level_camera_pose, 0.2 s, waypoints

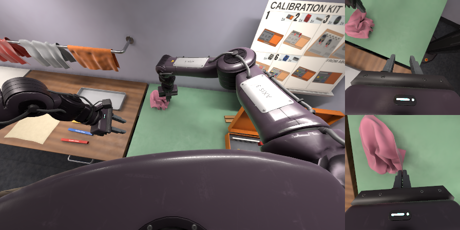R -28 630 451, -1 100 6, 99 0 15, 2. L -220 475 195, 43 90 8, 17 0 -99, 40. Base. Head -6 62. Camera 712, 0 88 47, 100 0 0
R493657363499600506599500515002 L445619299543590508517500401040 B500500500 E500500

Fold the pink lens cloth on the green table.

R493656362499600506599500515000
